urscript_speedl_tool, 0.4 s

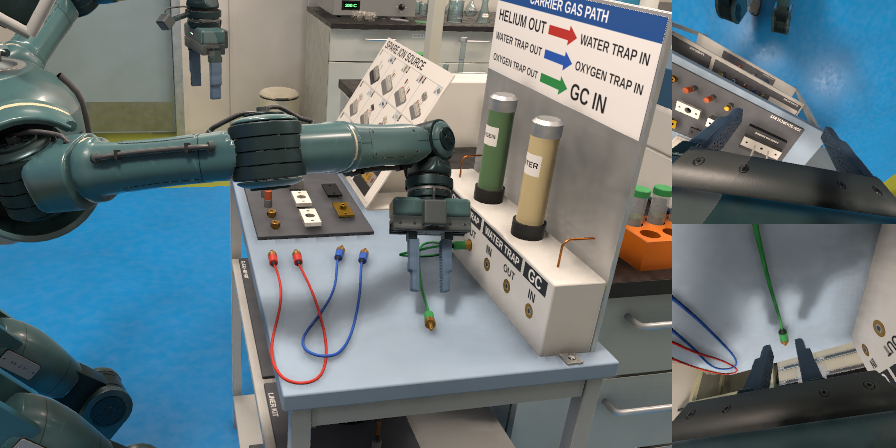R 158 463 842, 2 82 -57, 100 0 4, 31. L -251 323 1377, 0 100 0, -48 0 87, 110. Base. Camera 512, 2 41 91, 100 -5 0

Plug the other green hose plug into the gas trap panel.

speedl(in_tool([-0.002, -0.001, 0.075, 0.02, -0.01, 0.02]), a=5) # right
rq_move(198) # right
speedl(in_tool([0.000, 0.000, 0.000, 0.00, 0.00, 0.00]), a=5) # left
rq_move(0) # left
set_base([0.000, 0.000, 0.000])
